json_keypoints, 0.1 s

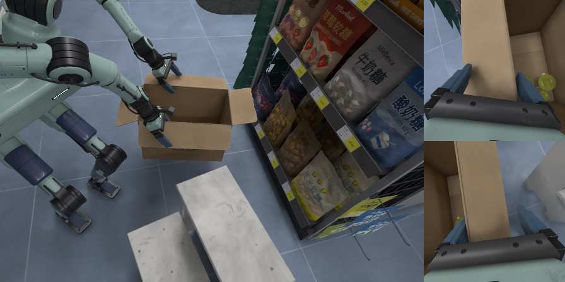R 245 304 411, 42 24 -87, 53 -85 2, 94. L 100 565 429, 48 35 -81, 28 -93 -23, 94. Camera 620 -229 1259, -20 57 -80, 86 48 13
{"right": {"points": [194.7, 274.7, 515.4, 215.0, 351.9, 409.2, 275.7, 255.4, 411.9]}, "left": {"points": [42.6, 523.9, 526.6, 115.8, 512.4, 416.2, 83.5, 618.5, 442.7]}}

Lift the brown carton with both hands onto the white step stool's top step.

{"right": {"points": [200.5, 269.1, 534.7, 221.4, 345.5, 428.1, 282.0, 249.0, 431.8]}, "left": {"points": [37.4, 531.0, 546.6, 108.7, 523.4, 434.8, 76.5, 628.2, 465.0]}}
